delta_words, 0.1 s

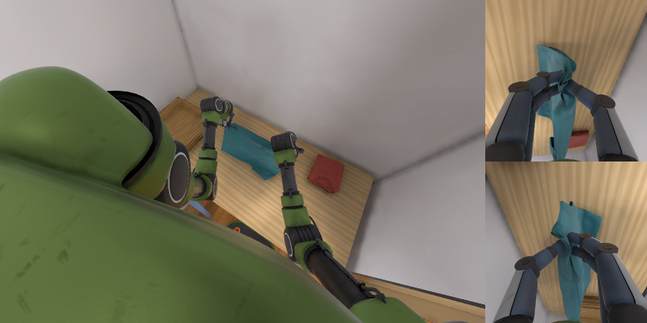R 208 731 427, 8 99 12, -55 14 -82, 3, tips 0 -8 145, 12 10 147, -12 13 146. L -77 733 615, 8 99 12, 55 -14 82, 0, tips 0 4 144, 12 -13 145, -12 -12 146. Base. Camera 960, 0 89 45, 100 0 0

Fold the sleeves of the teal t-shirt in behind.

R right 9 up 37 away 13 tipaway 1 tipright 2 close 3t500524486i500479490m500483493 L right 9 up 37 away 14 tipaway 2 tipright 2t500480488i500515494m500518492 B500500500
